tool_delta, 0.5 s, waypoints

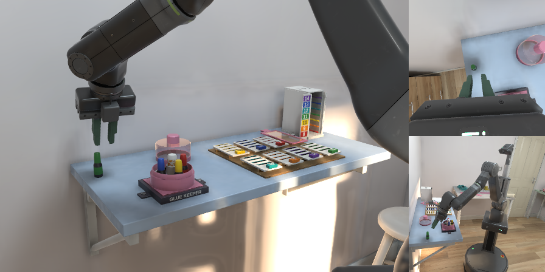R -217 231 790, -19 91 37, 89 0 46, 20. Camera 333, 0 27 96, 100 -1 0

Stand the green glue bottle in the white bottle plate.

R510491505501499499500
